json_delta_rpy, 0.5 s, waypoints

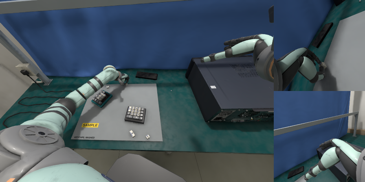R 450 -38 440, 44 70 -56, 86 -51 4, 81, tips 13 -10 103, 18 89 104, 3 90 105. L 579 373 29, 1 0 -100, -99 12 -1, 5, tips 14 -25 90, 15 -50 91, 5 -37 58. Base. Camera 143 37 594, 55 31 -77, 43 -90 -6

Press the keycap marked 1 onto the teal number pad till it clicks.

{"right": {"position": {"x": -0.1, "y": -0.1, "z": 0.1}, "index": {"index_x": 0.0, "index_y": -0.1, "index_z": 0.0}, "middle": {"middle_x": 0.0, "middle_y": -0.1, "middle_z": 0.0}}, "left": {"position": {"x": -75.6, "y": 28.4, "z": 41.6}, "rotation": {"roll": 0.0, "pitch": 0.1, "yaw": 1.2}, "grip": 0.00, "thumb": {"thumb_x": 0.1, "thumb_y": -2.9, "thumb_z": -1.4}, "index": {"index_x": 0.0, "index_y": 3.2, "index_z": -1.5}, "middle": {"middle_x": 0.0, "middle_y": -0.5, "middle_z": -3.2}}}
